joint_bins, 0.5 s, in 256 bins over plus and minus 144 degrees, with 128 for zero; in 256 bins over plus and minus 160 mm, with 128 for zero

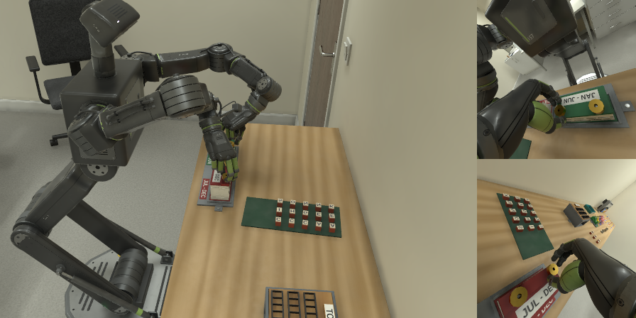R joints 123 18 -120 121 90 -96 153, 401 -135 95, 4 -6 -100, 52 -85 7, 27, tips 15 25 124, 24 70 125, 6 66 124, -10 42 57, -22 42 51. L joints 95 22 -95 80 136 -96 -99, 401 56 97, -7 -2 -100, 92 38 -8, 29, tips 16 -25 125, 24 -68 125, 7 -69 126, -10 -43 57, -22 -41 52. Torso joints 358. Base. Camera 469 -1237 880, -2 84 -55, 100 5 3

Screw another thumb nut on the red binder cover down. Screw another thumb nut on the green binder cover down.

132 148 122 142 102 153 86 87 128 127 128 128 127 129 128 129 128 128 127 134 129 126 133 134 145 121 151 120 165 172 89 128 127 128 128 128 128 128 128 128 128 129 133 128 128 131 128 128 128 128
